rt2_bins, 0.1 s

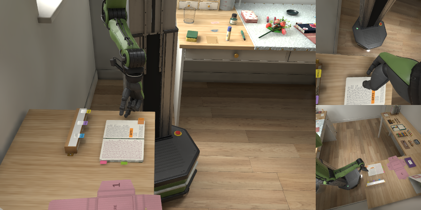R 347 -260 37, 48 -54 -69, -41 56 -72, 12, tips 15 28 125, 15 65 125, 6 44 74, -10 40 66. Base. Camera 1324 -504 827, -75 29 -60, 34 94 3

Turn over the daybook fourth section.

0 130 127 126 127 127 128 223 128 128 128 128 128 128 128 128 128 128 128 128 128 128 128
